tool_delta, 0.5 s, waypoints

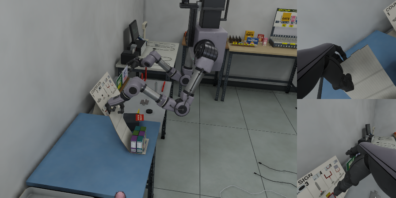R -132 765 1956, -70 71 9, -10 -23 97, 96, tips 15 -12 123, 26 105 124, 5 106 125, -16 106 122, -40 102 103. L -178 815 1352, -8 100 2, 99 8 -14, 30, tips 15 -19 108, 23 -73 110, 5 -56 125, -11 -40 66, -27 -38 59. Base. Camera 1865, 1 47 88, 100 -3 0

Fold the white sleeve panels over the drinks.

R500500500r500500500 L501462503500500500501t500500500i500500500m500496501r500500500l500500500 B464506500
